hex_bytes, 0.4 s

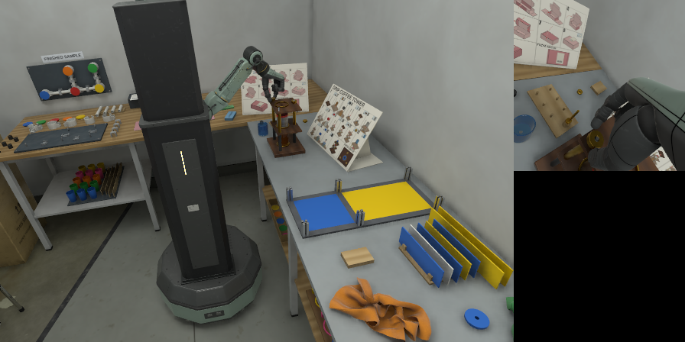R 35 624 1638, 0 100 0, 76 0 65, 17, tips 12 31 149, 29 79 151, 8 54 84, -14 51 75. Base. Camera 885, -4 54 84, 100 7 0

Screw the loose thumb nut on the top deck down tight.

800800800800800800FFF81289E7F67FD7647E8800800800800800800800800800
